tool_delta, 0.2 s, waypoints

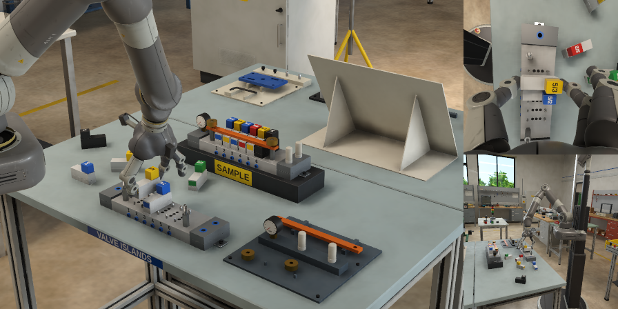R -226 844 1692, -19 94 28, 65 -10 76, 68, tips 0 -49 176, 30 95 176, 0 43 177, -30 95 176. Base. Camera 938, -1 42 91, 100 2 0

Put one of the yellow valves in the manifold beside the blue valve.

R496498510500499500486t500519497i500500500m500473494r500500500 B500500500
